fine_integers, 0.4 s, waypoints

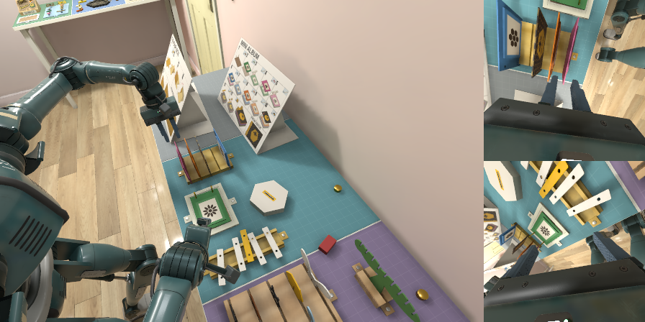R 411 -137 106, 17 51 -84, -51 -68 -52, 107. L 438 253 135, 6 -18 -98, -100 3 -7, 26. Base. Camera 434 -433 711, 22 62 -75, 91 -40 -7
41116,-13710,10601,-24583,7550,-143,10739,43793,25272,13511,21221,-21919,2598,2620,0,0,0

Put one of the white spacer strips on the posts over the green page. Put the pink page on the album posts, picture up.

41935,-16500,7230,-29287,5362,-5965,10739,43790,25266,13493,21217,-21921,2600,2620,-10,-2,0
